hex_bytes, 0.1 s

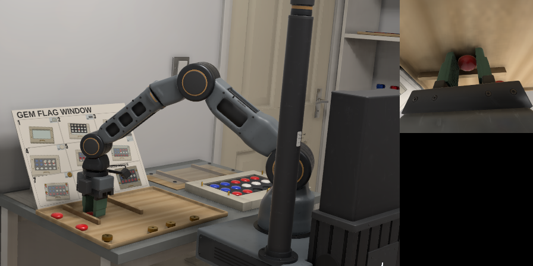R -258 541 1631, 0 100 0, 78 0 -62, 31. Base. Camera 561, 1 18 98, 100 -7 0

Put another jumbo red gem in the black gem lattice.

7FD7FF7C9800800800B68800800800
